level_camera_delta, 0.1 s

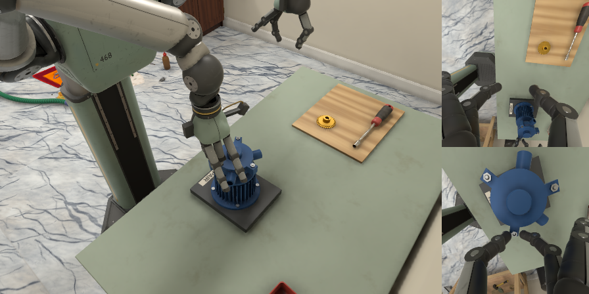R -49 582 514, 1 100 0, 51 -1 -86, 13, tips 0 -16 145, 23 99 133, 0 15 147, -23 99 132. L 167 470 846, 0 100 -1, 75 0 -66, 47, tips 0 33 145, 23 -103 129, 0 -32 146, -23 -103 129. Base. Camera 761, -4 73 68, 100 5 0

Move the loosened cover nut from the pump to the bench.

R499505500500500500501t500500500i500504496m500500500r500503497 L500500500500500500501t500500500i500501500m500500500r500501500 B500500500
